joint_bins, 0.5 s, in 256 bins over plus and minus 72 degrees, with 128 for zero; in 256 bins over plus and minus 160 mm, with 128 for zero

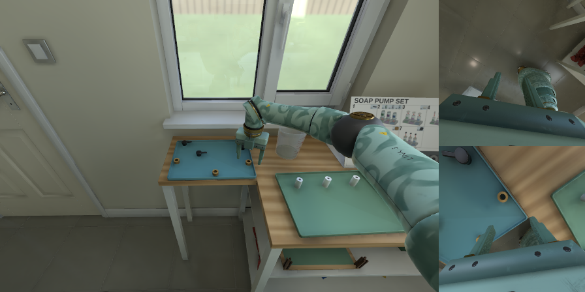R joints 92 40 -94 57 -118 95 36, 615 -363 82, 0 0 -100, -73 -68 0, 74. L joints 83 81 -62 118 138 -127 81, 402 405 226, 0 0 -100, -1 -100 0, 46. Torso joints 284. Base. Head -24 37. Camera 169 -33 553, 73 -33 -60, -41 -91 0

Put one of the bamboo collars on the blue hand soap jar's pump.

128 128 128 128 128 128 128 172 128 128 128 128 128 128 128 106 128 137 174 140 128 128
